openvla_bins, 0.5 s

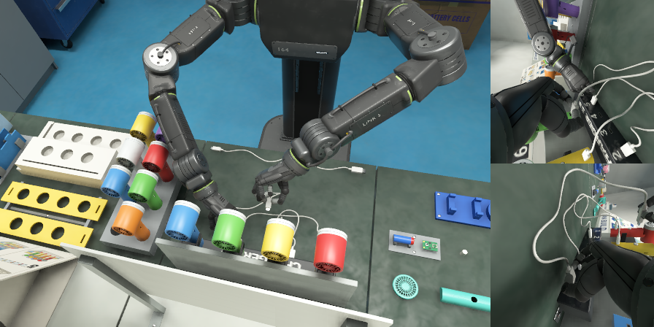R -56 185 941, -10 94 33, 96 18 -22, 6, tips 15 26 91, 15 51 92, 6 38 52, -9 35 48, -18 35 43. L 53 97 847, -8 95 31, 97 15 -21, 3, tips 17 -27 90, 15 -48 91, 5 -38 52, -9 -36 47, -19 -35 43. Base. Camera 1701, -10 -54 -83

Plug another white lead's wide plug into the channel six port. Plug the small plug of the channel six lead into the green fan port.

128 128 128 128 128 128 0 128 128 128 128 128 128 128 128 128 128 129 127 128 128 128 128 128 128 128 128 128 0 126 128 128 128 128 128 128 128 128 128 128 128 128 128 128 128 128 128
